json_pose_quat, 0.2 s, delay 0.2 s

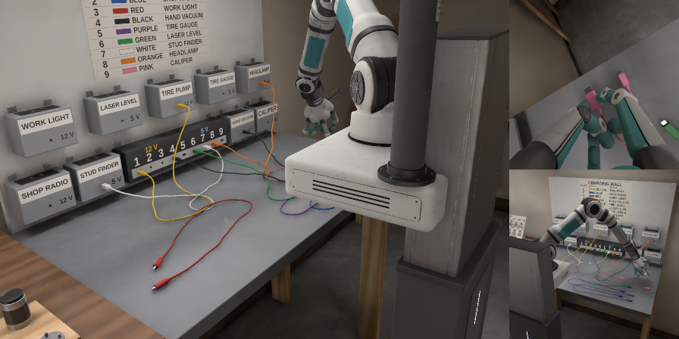R 506 -522 75, 6 -57 -82, -7 82 -57, 39, tips 0 28 100, 14 -2 146, 16 22 109, -16 22 108, -15 -2 147. Base. Camera -287 829 526, 60 -71 -36, -77 -63 -5
{"arm": {"position": [0.506, -0.522, 0.075], "rotation": [0.018, -0.043, 0.953, -0.298], "gripper": 0.039, "thumb": [0.000, 0.028, 0.100], "index": [0.014, -0.002, 0.146], "middle": [0.016, 0.022, 0.109], "ring": [-0.016, 0.022, 0.108], "little": [-0.015, -0.002, 0.147]}, "base": [0.000, 0.000, 0.000]}

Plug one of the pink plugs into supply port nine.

{"arm": {"position": [0.518, -0.484, 0.129], "rotation": [0.070, -0.167, 0.928, -0.325], "index": [0.002, -0.001, 0.140], "little": [-0.002, -0.001, 0.140]}}
